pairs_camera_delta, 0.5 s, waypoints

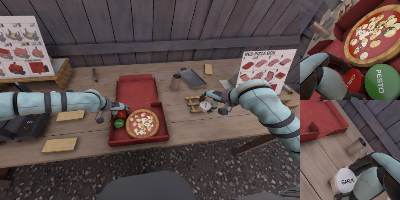R 252 28 510, -2 63 78, -31 -74 60, 39, tips 13 11 105, 18 64 105, 4 62 105. L -155 83 617, -2 63 77, -85 40 -34, 43, tips 13 -11 104, 19 -67 105, 3 -66 105. Base. Head -8 44. Camera 553, 2 -63 -77

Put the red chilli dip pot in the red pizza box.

R: position x=+1 y=+0 z=+0 rotation rx=-0.1 ry=-0.4 rz=-0.5 grip=-16 thumb thumb_x=+1 thumb_y=+15 thumb_z=-2 index index_x=-1 index_y=-11 index_z=-2 middle middle_x=+0 middle_y=-5 middle_z=-2 | L: position x=+0 y=+0 z=+0 rotation rx=+0.2 ry=-0.3 rz=-0.4 grip=+12 thumb thumb_x=+0 thumb_y=+5 thumb_z=+0 index index_x=-1 index_y=-6 index_z=+0 middle middle_x=+0 middle_y=-6 middle_z=+0 | base forward=+0 left=+0 turn_left=+0.0 | head pan=+0.4 tilt=+0.1
